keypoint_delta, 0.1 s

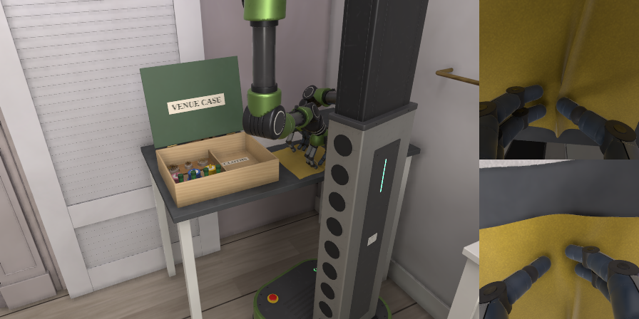R 229 697 1421, 0 100 0, 91 0 40, 21, tips 0 -18 146, 12 15 147, -12 24 147. L 294 699 1275, 0 100 0, 91 0 41, 12, tips 0 6 142, 12 -26 146, -12 -21 145. Base. Camera 715, -2 46 89, 100 4 0

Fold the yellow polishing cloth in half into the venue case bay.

R501503501511501503490501494t500507497i500492498m500494499 L500502500498500498506500502t500500500i500506500m500502500 B500500500
